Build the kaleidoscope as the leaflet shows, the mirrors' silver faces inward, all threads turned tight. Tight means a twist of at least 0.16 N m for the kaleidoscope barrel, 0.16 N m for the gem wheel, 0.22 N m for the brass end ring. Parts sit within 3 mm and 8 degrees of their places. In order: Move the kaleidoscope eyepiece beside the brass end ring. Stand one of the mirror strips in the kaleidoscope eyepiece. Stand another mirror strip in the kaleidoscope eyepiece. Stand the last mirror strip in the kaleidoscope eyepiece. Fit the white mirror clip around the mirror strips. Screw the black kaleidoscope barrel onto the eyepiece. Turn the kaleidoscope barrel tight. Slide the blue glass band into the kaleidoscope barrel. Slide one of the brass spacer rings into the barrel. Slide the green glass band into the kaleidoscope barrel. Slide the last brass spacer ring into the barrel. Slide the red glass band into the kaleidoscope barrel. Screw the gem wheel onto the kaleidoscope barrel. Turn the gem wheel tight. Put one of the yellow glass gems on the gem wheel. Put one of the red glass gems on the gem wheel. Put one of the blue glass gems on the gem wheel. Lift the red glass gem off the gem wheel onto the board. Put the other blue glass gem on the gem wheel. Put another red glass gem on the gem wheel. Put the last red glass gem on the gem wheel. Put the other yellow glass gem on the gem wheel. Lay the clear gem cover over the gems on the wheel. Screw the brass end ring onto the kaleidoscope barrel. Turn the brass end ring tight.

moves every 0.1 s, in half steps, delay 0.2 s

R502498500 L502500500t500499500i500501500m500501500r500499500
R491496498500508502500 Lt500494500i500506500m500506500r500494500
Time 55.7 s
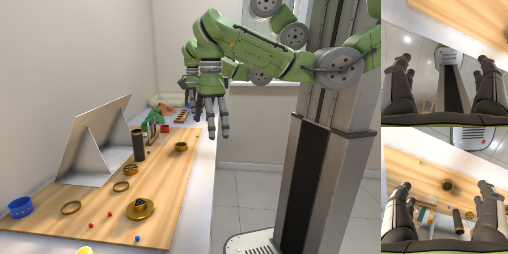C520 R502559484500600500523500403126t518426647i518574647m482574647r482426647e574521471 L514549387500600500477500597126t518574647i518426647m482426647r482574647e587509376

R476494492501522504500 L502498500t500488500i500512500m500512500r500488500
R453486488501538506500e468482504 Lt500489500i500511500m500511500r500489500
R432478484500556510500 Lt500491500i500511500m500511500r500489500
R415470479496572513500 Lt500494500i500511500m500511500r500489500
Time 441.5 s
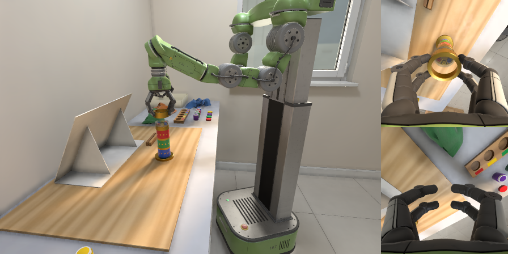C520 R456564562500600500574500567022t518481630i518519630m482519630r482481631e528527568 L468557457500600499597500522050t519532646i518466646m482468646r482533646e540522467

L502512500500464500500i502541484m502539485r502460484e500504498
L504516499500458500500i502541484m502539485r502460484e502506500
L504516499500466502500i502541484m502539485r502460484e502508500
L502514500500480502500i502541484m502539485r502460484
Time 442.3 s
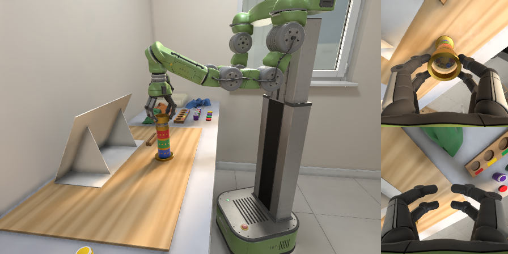C520 R456564562500600500574500567022t518481630i518519630m482519630r482481631e528527568 L468564457500600500584500554050t519532646i518466646m482468646r482533646e541526467

L502518500i502541484m502539485r502460484
L504516499i502541484m502539485r502460484
L504508499i502540484m502539485r502460484
Li502540484m502539485r502460484
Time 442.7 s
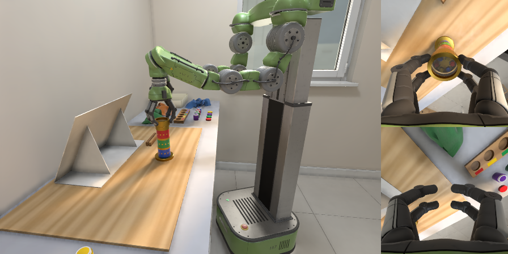C520 R456564562500600500574500567022t518481630i518519630m482519630r482481631e528527568 L468568457500600500584500554050t519533646i518466646m482468646r482533646e541529467

Li502540484m502539485r502460484
Li502540484m502539485r502460484
Li502540484m502539485r502460484
Li502540484m502539485r502460484
Li502540484m502539485r502460484
Li502540484m502539485r502460484
Rt500499501i500501501m500500501r500499500 Li502540484m502539485r502460483
Rt500493506i500506506m500506506r500493506 Li502540484m502539485r502460483
Rt500479515i500523515m500523515r500477515 Li502540484m502539485r502460484
Rt500460516i500541516m500542516r500459516 Li502540484m502539485r502460484
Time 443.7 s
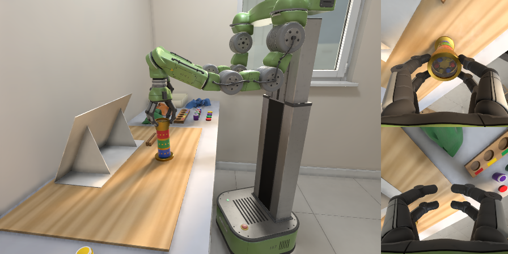C520 R456564562500600500574500567024t518480631i518520631m482520631r482480631e528527568 L468568457500600500584500554050t519532646i518466646m482467646r482533646e541529467

Rt500457508i500545508m500545508r500455508 Li502540484m502539485r502460484
Rt500470501 Li502540484m502539485r502460484
Rt500485498i500515498m500515498r500485498 Li502540484m502539485r502460484
Li502540484m502539485r502460484
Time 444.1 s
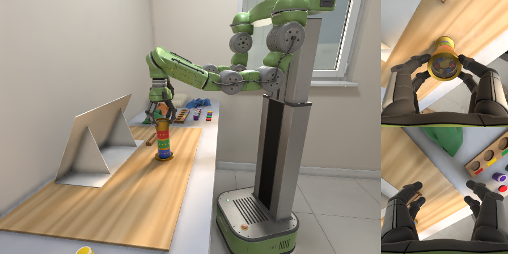C520 R456564562500600500574500567114t518435648i518565648m482565648r482435648e528527568 L468568457500600500584500554050t519532646i518466646m482467646r482533646e541529467

Li502540484m502539485r502460484
Li502540484m502539485r502460484
R503502491t500509500i500495500m500495500r500505500 L502504500500510500500t499469489i502544481m502543482r502456480
R506508475496500503500t500513500i500489500m500489500r500510500 L502504500500536500500i502545480m502544481r502455480
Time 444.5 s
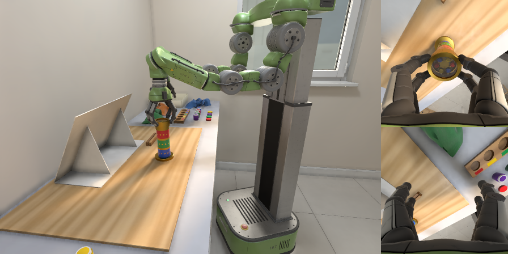C520 R456564562500600500574500567126t518426646i518574646m482574646r482426647e528527568 L468568457500600500584500554050t519532646i518466646m482467646r482533646e541529467

R509514456492500503500t500512500i500488500m500488500r500512500e512510490 L502504500500564500500t499468488i502546479m502544480r502455479e500500500
R513522433489500506500t500507500i500490500m500490500r500510500 L502504500500590500500i502546479m502544480r502455479
R515530420485502509500t500502502i500491502m500491502r500509502 L502504500500608500500i502546479m502544480r502455479
R516532412483504509500t500493500i500499500m500500499r500500499 L504504499500614500500i502545480m502544481r502455480
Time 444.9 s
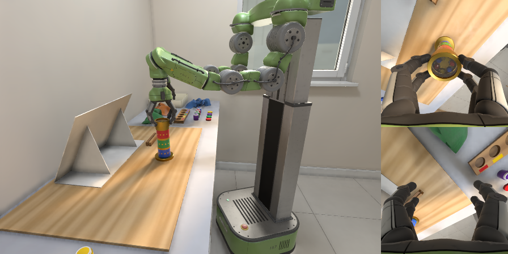C520 R457566555498600496574504567106t518440647i518562647m482562647r482438647e531530566 L468568457500600500597501523050t519532646i518467646m482468646r482532646e542528467

R515532410481506509500t500498499i500500499m500499499r500501499 L504504499500616500500i502546480m502544481r502455480
R516532412480510512500t500502499i500501499 L502504500500616500500i502546480m502544481r502455480
R516534412478516512500t500505500i500495500m500494500r500505500 L504504499500614500500i502546480m502544481r502455480
R516534412477520510500t500518501i500475500m500475500r500525500 L504504499498614500500i502546480m502544481r502455480
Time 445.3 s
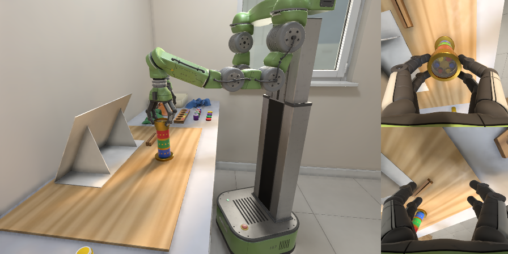C520 R459573536491598484576517563104t518438647i518558647m482558647r482442647e537539562 L468568457500600500582501442050t519532646i518466646m482468646r482532646e543524467

R516534412475524508500t500502500i500501500m500501500r500499500 L502504500498616500500i502546479m502545480r502455479
R515534410471530509500 L504504499500616500500i502546480m502544481r502455480
R515534410469534507500 L504504499500614500500i502546480m502544481r502455479
R516534412466538502500 L504504499500614500500i502546479m502544480r502455479
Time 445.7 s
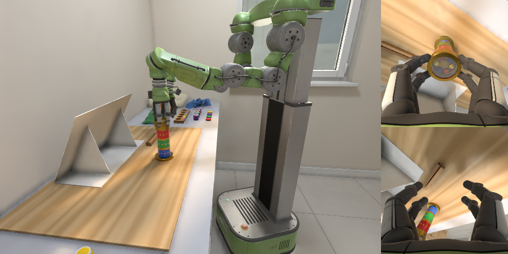C520 R462581516480593470583533545086t518447647i518549648m482549647r482451647e545547560 L468568457499600500510500401050t519532646i518466646m482467646r482532646e544520468

R516534412463542498500e518518499 L504504499500616500500t499469489i502546480m502544481r502455480e498494500
R518534412461542494500m500501500e528532497 L504504499500616500500i502546480m502544481r502455480
R518534412458542489500e516524499 L504504497498614500500i502546480m502544481r502455479e498502500
R516534412457540485500e512508498 L504504497498614500500i502546480m502544481r502455479e496506499
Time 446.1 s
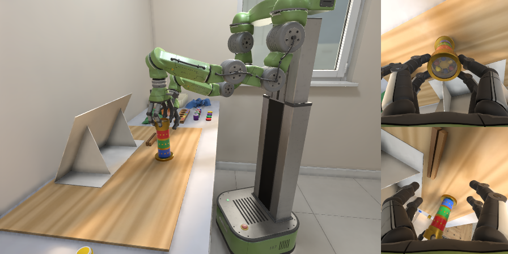C520 R464588496468583455591540510099t518442647i518558647m482557647r482442647e552553560 L468568457500600501431500427050t519532646i518466646m482467646r482532646e544518468

R515532410456538481500e508500497 L504504497500616500500i502546480m502544481r502455479e496506499
R515534410458534479500 L504504497500616500500i502546480m502544481r502455479
R514532413462530476500e496504488 L504504497500614500500i502546480m502544481r502455479e498500498
R513530421465524475500e494498487 L504504497500614500500i502546480m502544481r502455479e498506498
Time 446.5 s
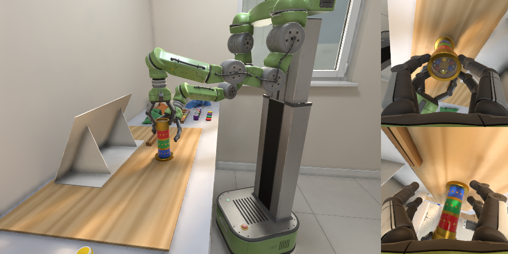C520 R468595476462571441593525472099t518442647i518558647m482558647r482442647e554555557 L468568457500600500400500504050t519532646i518466646m482467646r482532646e544518468

R509526432472518478500 L502504498500614500500i502546480m502544481r502455479
R499524447482510487500e487496484 L502504498500614500500i502546480m502544481r502455479e498504498
R492524463 L502504498500608500500i502546480m502544481r502455479
R490518477 L502504498500590500500i502546480m502544481r502455479
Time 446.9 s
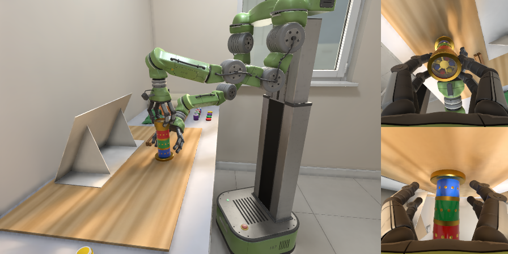C520 R469601460463563432589502454099t518442647i518558647m482558647r482442647e551554552 L468568457500600500437500578050t519532646i518466646m482467646r482532646e544518468

R492510487t500505500i500496500m500496500r500505500 L502504498500564500500t499480495i502530491m502529492r502471491
Rt500510500i500491500m500490500r500510500e493496495 L504500497500532500500t500497499i500506499m500505499r500495499e498510498
R500502500t500511500i500488500m500488500r500512500 Lt500501500i500499500m500499500r500501500
Rt500508500i500488500m500488500r500512500 L502500500t500501500i500499500
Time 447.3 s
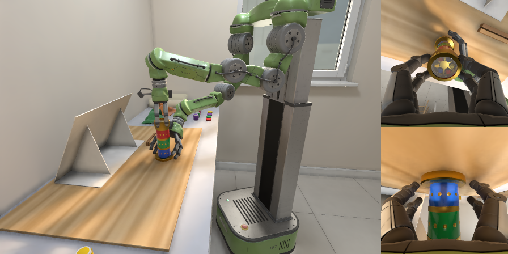C520 R468605455463561430588500453096t518445647i518557647m482556647r482445647e548554549 L468568457500600500490500600050t519533646i518466646m482467646r482533646e544518468

Rt500494500i500489500m500495500r500505500 L502500500500490500500t500501500i500498500m500498500r500501500
Ri500499500m500496500r500504500 L502500500500464500500t500501500i500498500m500498500
Rt500508500i500485500m500486499r500514499 L502498500500436500500t500506500i500493500m500493500r500506500
Rt500525498i500465495m500467493r500533493 L502498500500412500500t499507500i500494500r500507500
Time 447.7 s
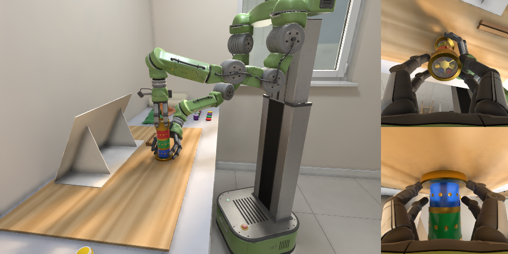C520 R468605455463561430588500453085t518448647i518548646m482544647r482456647e548554549 L468568457500600500485500599056t519536646i518464646m482465646r482536646e544519468

Rt500536494i500449485m500454484r500545484 L502498500500396500500
Rt500532495i500452487m500468488r500531488 L502500502500390500500t500502500r500502500
Rt500524497i500462492m500488497r500516495 L502498502500388500500
Rt500515499i500473496m500499500r500505499 L502498502500388500500t500499500
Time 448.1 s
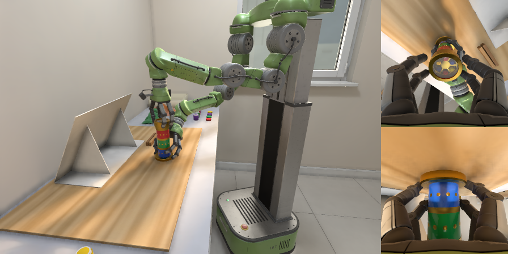C520 R467605455463562430588500453078t518452647i518546646m482522643r482476644e548553549 L468568456500600500426500567069t518543646i518458646m482459646r482543646e543523467

Rt500508500i500482499m500507502r500496501 L500498502500390500500
Rt500504500i500488500m500512502r500491502 L502500502500390500500
Rt500502501i500491500m500513502r500489502 L502500502500388500500e494508499
Rt500501501i500494500r500491501 L502498502500388500500e496498499
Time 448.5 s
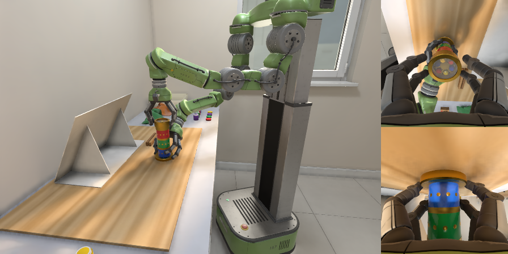C520 R467605455463562430588500453080t518451647i518546646m482526645r482474645e548554549 L468568456500600500401500489068t518542646i518458646m482459646r482543646e542528467

Rt500503500i500492500m500502500r500497500 L502498502500390500500e496496499
Rt500510500i500484499m500492499r500508499 L502500502500390500500e496498499
Rt500519499i500472496m500480495r500520495 L500500502500388500500
Rt500524498i500465493m500475493r500525493 L502498502500388500500e496500499
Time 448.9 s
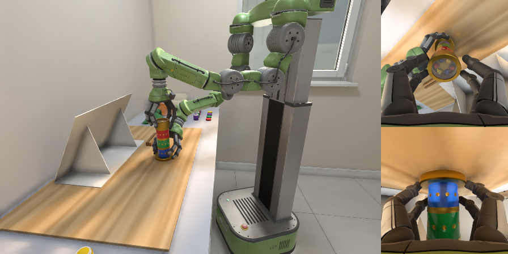C520 R467605455463561430588500453081t518449647i518546646m482535646r482465646e548553549 L468568456499600500442500419068t518542646i518458646m482459646r482543646e542528467

Rt500519499i500470496m500487497r500513497e498494498 L502498502500388500500e498492498
Rt500512500i500479498m500501501r500501500 L502498502500388500500
Rt500507500i500486499m500508502r500494501 L502500502500388500500
Rt500503501i500490500m500512502r500490502 L500496502500390500500
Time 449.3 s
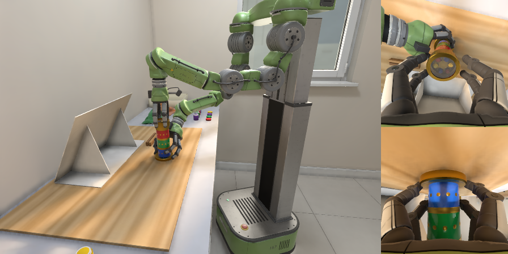C520 R467605455463562430588500453079t518451647i518546646m482523644r482475645e548552549 L468568456500600500523500403068t518542646i518458646m482459646r482543646e542529468

Rt500502500i500493500m500511501r500489501 L502498500500390500500
Rt500501500i500495500m500509501e502538502 L502500500500390500500e504476499
Rt500505500i500491500m500501500r500500499 L502498502500388500500
Rt500512500i500482499m500489498r500511498 L502498502500388502500e502492500
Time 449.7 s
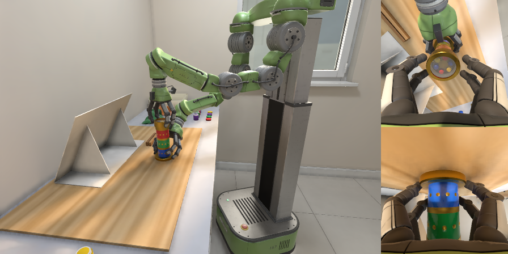C520 R467605455463562430588500453081t518449647i518546646m482534646r482465646e548555549 L468568456500600499588499452068t518542646i518458646m482459646r482543646e541529467

Rt500521499i500470495m500476494r500523495 L500496500500396502500e500498500
Rt500523498i500466494m500477494r500523494 L502500502500414500500
Rt500518499i500472496m500492498r500510498 L502500502500438500500t500495500i500505500m500505500r500495500
Rt500511500i500481498m500504501r500500501 L502500502500470500500
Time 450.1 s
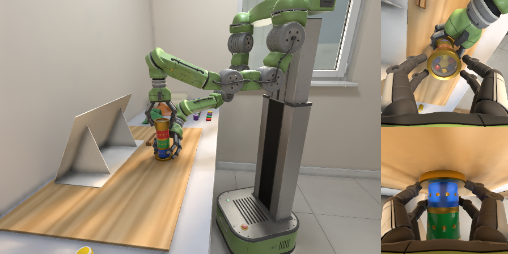C520 R467605455463561430588500453079t518450647i518546646m482523644r482475644e548556549 L468568456500600500596500529068t518542646i518458646m482459646r482543646e541529467

Rt500506500i500487499m500509502r500493501 Lt500495500i500505500m500505500r500495500
Rt500503500i500491500m500512502r500490501 Lt500495500i500505500m500505500r500495500
Rt500501500i500494500m500511501r500490501 Li500505500r500495500
Rt500502501r500494501 Lt500501500i500500501m500505500r500495500
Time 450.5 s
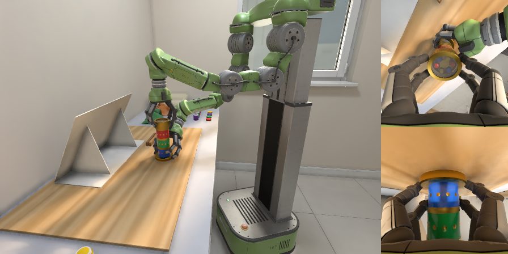C520 R467605455463562430588500453080t518450646i518546646m482528645r482471645e548557549 L468569456500600500588500548058t518537646i518462646m482463646r482538646e541529467

Rt500507501i500490500m500499500r500502500 Lr500495500
Rt500514500i500481498m500488498r500513498 L502500500m500499500r500499500
Rt500522498i500469495m500476494r500524494 Lt500489498i500516497m500514497r500486497
Ri500468495 L502500500500510500500t500475494i500534489m500532490r500468489
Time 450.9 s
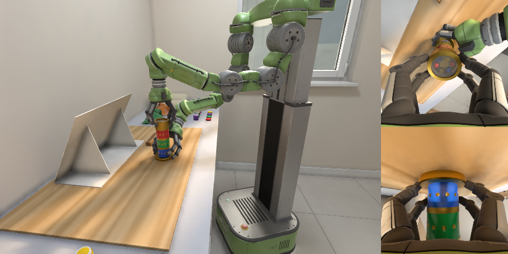C520 R467605455463561430588500453081t518449647i518546646m482534646r482466646e548557549 L468569456500600500588500547059t518537646i518462647m482466646r482533647e541529467

Rt500516499i500474496m500495499r500507498 L502500502500534500500t500465488i500548480m500545480r500454479
Rt500510500i500482499m500505502r500498501 L502500502500564500500i500546480
Rt500505501i500488500m500510503r500492502e500502500 L502500502500590500500e504482501
Rt500503500i500492500m500512502r500490501 L502500502500604502500
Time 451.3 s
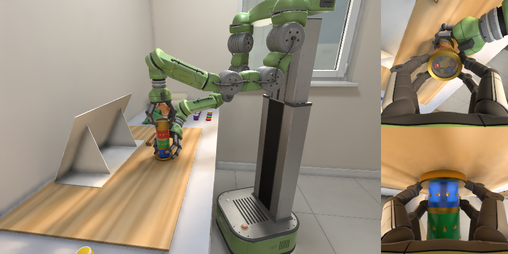C520 R467605455463562430588500453079t518451647i518546646m482523644r482475645e548556549 L468569456500600500595500531053t519534646i518465646m482469645r482530646e541528467

Rt500501500i500495500m500510501r500490501 L502500502500610500500i500547480
Rt500502500r500494500 L504500501500610500500
Rt500507501i500489500m500498500r500503500e498502498 L504500501500610500500e504476501
Rt500513500i500479498m500487497r500514497 L504500501500612500500
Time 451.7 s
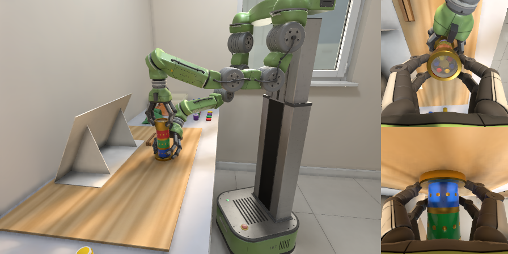C520 R467605455463562430588500453081t518449646i518546646m482535646r482465646e548557549 L468569456500600500589500455053t519534646i518465646m482469645r482530646e543524468

Rt500522499i500467495m500475494r500525494 L504502501500612500500
Rt500519498i500469495m500482495r500518495 L504502499500610500500
Rt500523497i500467494m500489497r500512497 L504502499500612500500
Rt500517499i500475497m500498500r500505500 L506502497500612498500e496494499
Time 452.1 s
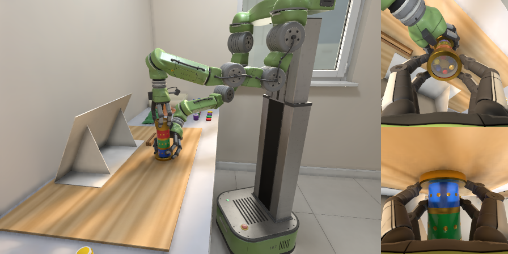C520 R467605455463561430588500453079t518451647i518546646m482523644r482476644e548557549 L468569457499600500526500403053t519534646i518465646m482469645r482530646e544520468

Rt500513500i500480499m500503502r500499501 L506502497498610498500
R502502500500500500500t500510500i500483499m500505501r500496501 L504502497498610500500e500498498
Rt500508500i500486499m500505501r500495501 L504502497500610500500e498500498
Rt500507500i500487500m500505501r500495501 L505502495500612498500e498502498
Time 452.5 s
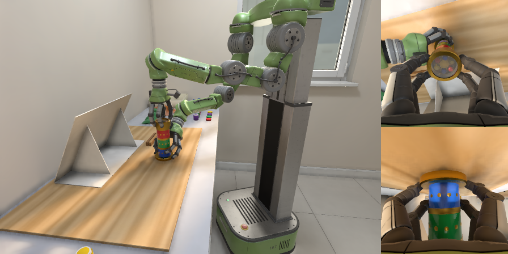C520 R467605455463562430588500453079t518452646i518547646m482525645r482475645e548558549 L468569457500600500445500416053t519534646i518465646m482469645r482530646e544518468

Rt500506500i500489500m500505501r500495501 L503502495498612500500e496502499
Rt500505500m500504500r500496500 L503502495498610500500
Ri500490500m500504500r500497500e498498498 L503502495498610500500e496502499
Rt500507501i500488500m500500499r500501500 L503502495498610500500
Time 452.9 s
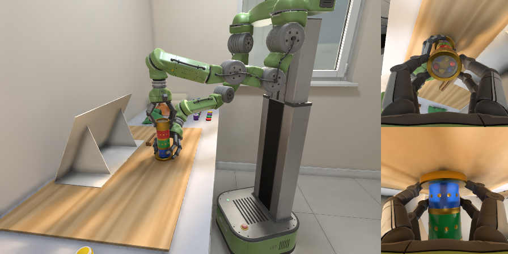C520 R467605455463561430588500453080t518451646i518547646m482531646r482470646e548558549 L468569457499600501401500485053t519534646i518465646m482469645r482530646e544518468

Rt500511500i500482499m500494499r500506499 L501502494498612500500e498500498
Rt500515500i500476498m500488498r500512498e500502500 L501502494498612500500e494506499
Rt500517499i500474497m500488498r500512497 L501502496498612500500
Rt500514499i500479498m500495499r500504499e500498498 L501502496498604500500e496502499
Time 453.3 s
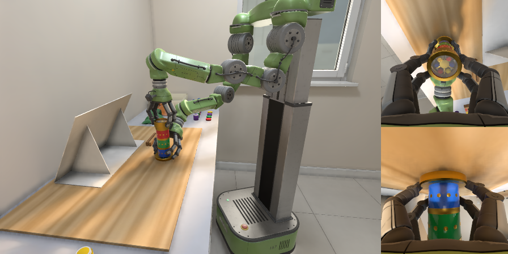C520 R468605455463561430588499453080t518451647i518546647m482529645r482472646e548558549 L468569457500600501423499564053t519534646i518465646m482469645r482530646e544519468

Rt500511500i500483499m500503501r500499500 L499502496498586500500
Rt500509500i500486499m500506501r500496501 L499500496498560500500t499480495i501530492m501528491r501472491
Rt500508500i500487499m500507501r500495501 L499498496498530500500t500496499i500506499m500505499r500495499
Rt500507500i500489500e500498500 L499496496t500501500i500499500m500499500r500501500e496504499
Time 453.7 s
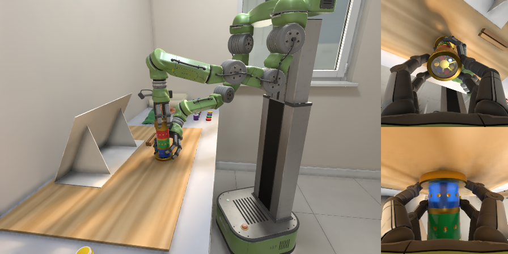C520 R467605455463561430588499453079t518451647i518546647m482525645r482474645e548558549 L469569457500600501483500599053t519534646i518465646m482469645r482530646e544518468

Rt500506500m500504500r500496500 L500496498t500501500i500499500m500499500e498504498
Rt500508500i500488499m500501500r500499500e500496498 L500496498500488500500t500501500i500499500m500499500r500501500e496506499
Rt500511500i500483499m500495499r500505499 L500498498500464500500t500501500i500498500m500498500
R502500502t500515499i500479498m500490498r500510498 L500498498498434500500t500506500i500494500m500491500r500508500
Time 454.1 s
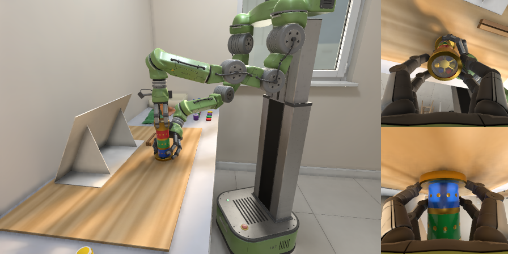C520 R467605455463562430588499453080t518450646i518546646m482531646r482469646e548557549 L469569457500600500490500600058t519537646i518463646m482467646r482533646e544518468

Ri500478498 L500496500498408500500t499507500i500495500m500490500r500509500
Rt500513500i500482499m500498500r500502500 L502498500500392500500t499504501i500497500m500493501r500508500
Rt500509500i500485499m500505501r500496501 L502498502500388500500t499500500r500503500
Rt500504500i500492500m500512502r500490501 L502498502500388500500t500498500m500500501r500499500
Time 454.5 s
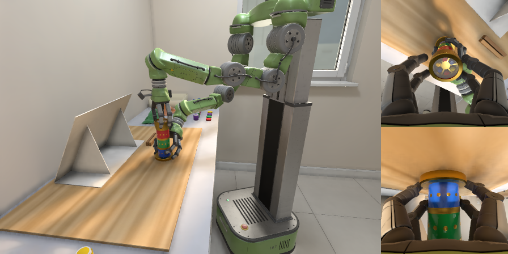C520 R467605455463562430588499453079t518451646i518546646m482524644r482475645e548557549 L468569456500600500440500580069t519543646i518459646m482459646r482542646e543522467

Rm500510502r500491501 L502498502500388500500m500501500
L502500502500388500500
Rt500508500i500488500m500498500r500501500 L502500502500390500500
Rt500513500i500482499m500490498r500510499 L502498500500390500500e496506499
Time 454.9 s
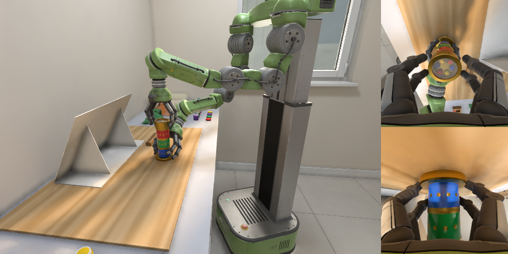C520 R467605455463562430588499453080t518450646i518546646m482534647r482467646e548557549 L468569456500600500400500508067t518542646i518458646m482458647r482543646e542527467

Rt500519499i500473496m500482496r500518496 L502498500500388500500
Rt500521499i500470496m500483496r500518496 L502498502500388500500e494500501
Rt500516499i500476497m500494498r500506498e500506498 L502500502500388498500e498492500
Rt500510500i500484499m500506501r500496501 L502498502500390500500
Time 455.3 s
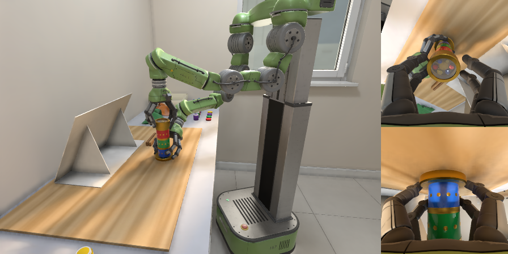C520 R467605455463562430588499453079t518451646i518546646m482523644r482476645e548556549 L468569456500600501428500431067t519542646i518458646m482458647r482542646e542529467

Rt500504500i500493500m500514502r500488502 L502498502500390500500e494504501
L500496502500388500500e494498501
Ri500492500m500507501r500493501 L502498502500388500500e496498501
Rt500507500i500488500m500498500r500502499 L502500502500388500500e496498501
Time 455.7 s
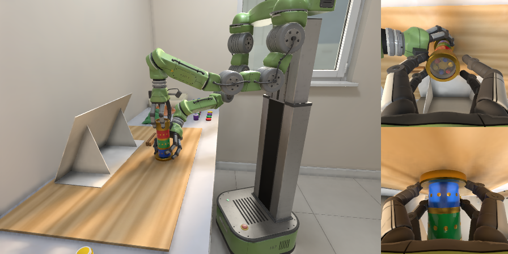C520 R467605455463562430588499453080t518450646i518547646m482531646r482469646e548557549 L468568456500600500503500400067t519542646i518458646m482458647r482542646e542529467

Rt500512500i500481499m500490499r500510498 L502498500500388500500e496500499
Rt500519499i500472496m500482496r500518496 L502498502500388500500e494500499
Rt500521499i500470496m500482496r500517496 L502498502500388500500e496498501
Rt500515499i500478498m500496499r500504499 L502498500500390500500e496498499
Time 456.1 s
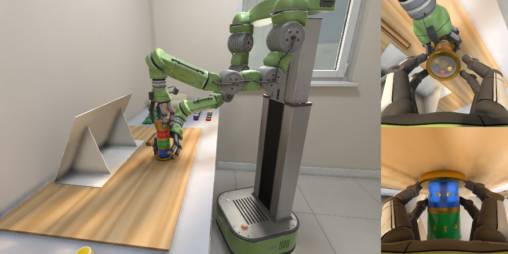C520 R468605455463562430588499453080t518451646i518546646m482529646r482472645e548557549 L468569456500600500577500436067t519542646i518458646m482458647r482542646e541529467

Rt500506500i500489500m500511502r500491502 L502500500500388500500e496500499
Rt500504500i500492500m500513502r500489502 L502498502500396500500e496500501
Rm500510501 L502498502500414500500
Ri500491500r500496500 L502500500500440500500t500496500i500505500m500505500r500495500
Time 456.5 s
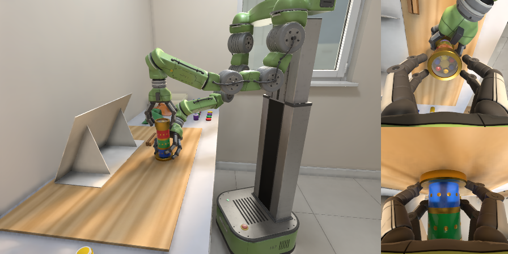C520 R467605455463562430588499453080t518451646i518546646m482528646r482472646e548557549 L468569456500600500599500515067t519542646i518458646m482458647r482542646e541529467

Rt500509500i500486499m500496499r500503499 L502502502500470500500t500495500
Rt500513500i500479498m500489498r500511498 Lt500495500i500505500m500505500r500495500
Rt500520499i500471496m500482496r500518496 Lt500495500i500505500m500505500r500495500
Lt500501500i500505500m500505500r500495500
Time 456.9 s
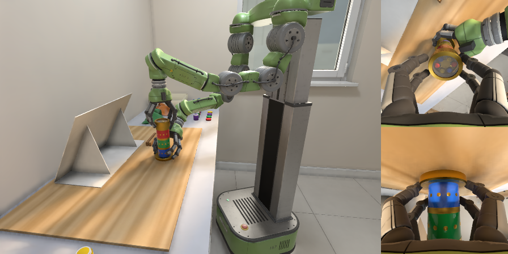C520 R467605455463562430588499453080t518450646i518546646m482532646r482468646e548557549 L468569456500600500587500550060t518538646i518462646m482462647r482538646e541530467

Rt500514499i500479498m500499500r500502499 Lt500501500i500505500m500505500r500495500
Rt500505500i500491500m500512503r500490502 Li500499500m500505500r500501500
Rt500504500i500493500m500513502r500489502 Li500499500m500505500
Rm500510501 Lt500490499i500514497m500513497r500486498
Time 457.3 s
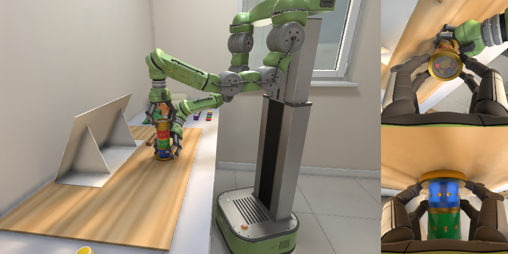C520 R467605455463562430588499453079t518451646i518546646m482524644r482475645e548557549 L468569456500600500587500549057t518539646i518465647m482467647r482536647e541530467

Ri500491500m500503500r500497500 L502500500500510500500t500477495i500533490m500530490r500467491
Rt500509500i500485499m500494499r500505499 L502502500500534500500t500466489i500546480m500544479r500453480
Rt500515500i500477498m500486498r500513498 L502502502500562500500t500466488i500546479m500545478r500453479
Rt500521498i500468495m500479495r500521495e498502498 L504502501500590500500m500544479r500455480e506482501
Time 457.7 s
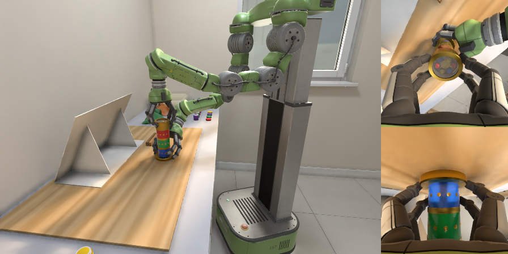C520 R467605455463562430588499453080t518450646i518547646m482535646r482466646e548557549 L468569456500600500590499544053t519536646i518467646m482470646r482534646e541530467

Rt500519499i500472496m500487497r500514496 L504500501500606502500t499468489i500546479
Rt500513500i500480499m500502501r500499500 L502500500500610502500
Rt500504500i500492500m500513502r500488502 L502500500500610500500
Rt500503500m500513502r500488502 L504500499498612500500
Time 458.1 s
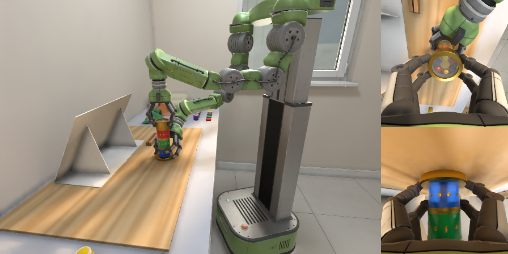C520 R467605455463562430588499453079t518452646i518546646m482523644r482477645e548557549 L468569456500600500597500476052t520535646i518467646m482470646r482532646e542526467

Rm500509501r500492501e498502498 L504502499498612500500e504476501
Rt500504500i500490500m500502500r500498500 L504502499500612500500
Rt500508500i500483499m500494499r500506499 L504502497500610500500
Rt500513500i500476498m500487498r500513498 L504502497500610500500
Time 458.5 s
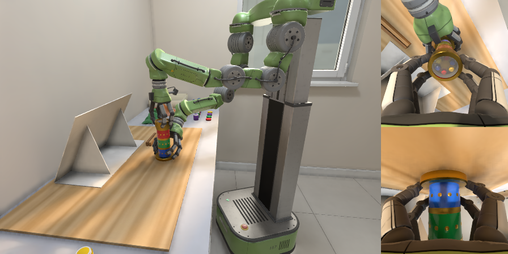C520 R468605455463562430588499453080t518451646i518548646m482535646r482466646e548557549 L468569457500600500547500412052t520535646i518467646m482470646r482532646e544521468

Rt500518499i500469496m500482496r500518496 L504502497498612500500
Rt500515499i500475497m500490498r500510498 L504502497498612500500e498498498
Rt500512500i500480498m500501500r500499500 L503502495498610500500
Rt500509500i500483499m500504501r500496501 L501502496500610500500e498500498
